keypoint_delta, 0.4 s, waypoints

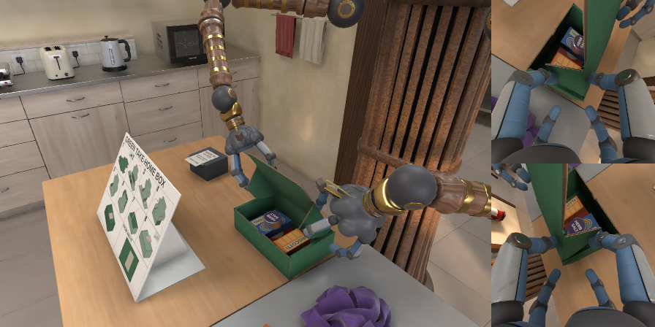R 41 551 849, 40 79 -47, -61 61 51, 84, tips 0 -52 179, 53 0 179, 0 52 179, -52 0 179. L 202 551 626, -33 79 52, -30 -61 73, 85, tips 0 53 179, 53 0 179, 0 -52 179, -52 0 179. Base. Camera 1487, -1 50 87, 100 1 0

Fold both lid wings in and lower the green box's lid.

R485507471477552533483507563t500501500i500498499m500500500r500500500 L468507498525551468555506464t500497500i502501500m500500500r500500500 B500500500
